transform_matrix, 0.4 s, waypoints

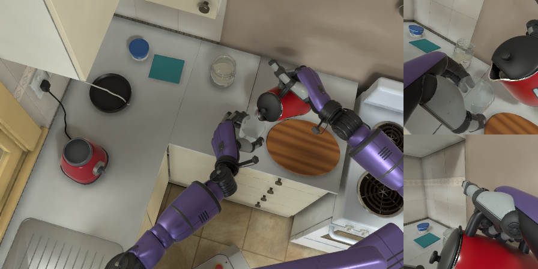R 776 -549 237, 58 51 -63, 81 -36 46, 0, tips 114 168 139, 38 74 119, 9 77 111, -21 78 103, -52 86 108. L 690 -438 85, 4 -80 -60, -100 -5 0, 84, tips 26 -26 218, 37 -136 219, 7 -136 219, -22 -132 213, -48 -134 192. Camera 277 131 1820, 27 -20 -94, -49 -87 5
right matrix: -0.006 0.811 0.585 0.776 0.783 -0.360 0.508 -0.549 0.623 0.461 -0.633 0.237; gripper: 0.000; thumb: 0.114 0.168 0.139; index: 0.038 0.074 0.119; middle: 0.009 0.077 0.111; ring: -0.021 0.078 0.103; little: -0.052 0.086 0.108
left matrix: 0.029 -0.999 0.039 0.690 -0.601 -0.049 -0.798 -0.438 0.799 0.000 -0.601 0.085; gripper: 0.084; thumb: 0.026 -0.026 0.218; index: 0.037 -0.136 0.219; middle: 0.007 -0.136 0.219; ring: -0.022 -0.132 0.213; little: -0.048 -0.134 0.192

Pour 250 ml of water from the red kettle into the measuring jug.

right matrix: 0.009 0.823 0.568 0.774 0.824 -0.327 0.462 -0.547 0.566 0.464 -0.681 0.241; thumb: 0.113 0.168 0.139; index: 0.039 0.075 0.117; middle: 0.009 0.079 0.109; ring: -0.021 0.079 0.102; little: -0.052 0.086 0.107
left matrix: 0.029 -0.999 0.040 0.689 -0.600 -0.049 -0.799 -0.438 0.800 -0.001 -0.600 0.086; gripper: 0.069; thumb: 0.027 -0.035 0.217; index: 0.037 -0.129 0.218; middle: 0.008 -0.133 0.218; ring: -0.022 -0.132 0.212
